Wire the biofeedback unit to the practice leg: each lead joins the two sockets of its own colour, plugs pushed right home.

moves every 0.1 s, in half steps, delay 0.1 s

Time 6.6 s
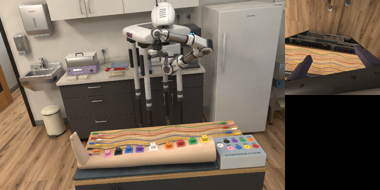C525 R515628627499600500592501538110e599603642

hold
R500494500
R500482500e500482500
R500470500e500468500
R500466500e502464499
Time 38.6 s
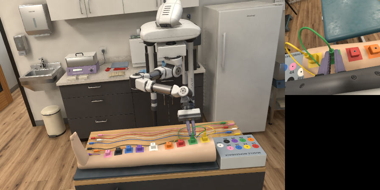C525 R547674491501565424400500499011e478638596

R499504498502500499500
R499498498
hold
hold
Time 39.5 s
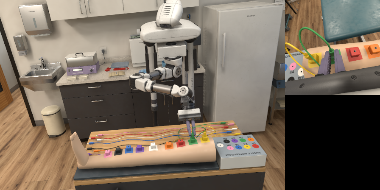C525 R546674491501565424400500499015e478637596

hold
hold
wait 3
R500498504
R499486516
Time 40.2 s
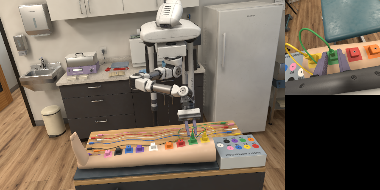C525 R546674491501565424400500499025e478637596

R499470534
R494452556501498502500
R486444576505494506500
R467446592513486514500
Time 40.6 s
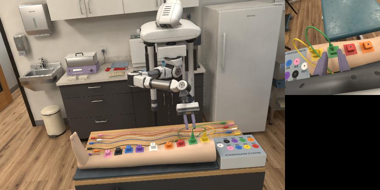C525 R546669497501565424400500499025e475634600

R446458600521480521500
R422476596527474527500
R406492586528470531500
R394506570530470530500
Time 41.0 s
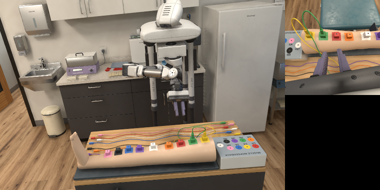C525 R536660516500574433402488486025e467624615

R385516556529472528500
R381524543529472528500
R378528537529472528500
R378528533527472529500
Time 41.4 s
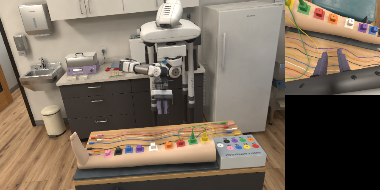C525 R510663530495587452413472460025e461621630

R377530531527474527500
R377530531527474527500
R378530533527474527500
R380530532527472527500
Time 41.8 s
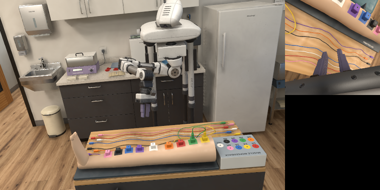C525 R484669537485593468428467439025e458621638

R380530532525472528500
R380530532526474530500
R380528532526474530500
R380528532527474527500
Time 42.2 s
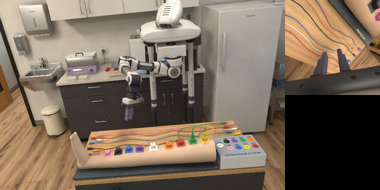C525 R459675543471594481448468420025e458620643

R378530533527474527500
R379530530527472529500
R381530529526472530500
R385530529524474526500
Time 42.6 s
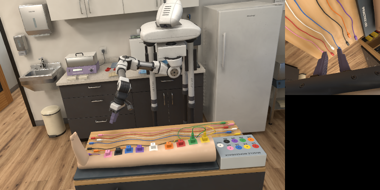C525 R434681550456589492471478407025e458619645

R392530529523476524500
R404534527520480523500
R418540523517482521500
R431552518515484517500
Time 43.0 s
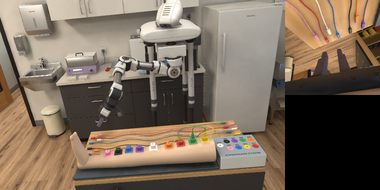C525 R413688556442581498489490401025e457621645

R442564517513486514500
R456570515510490511500
R468566511506492508500
R479552508505494506500
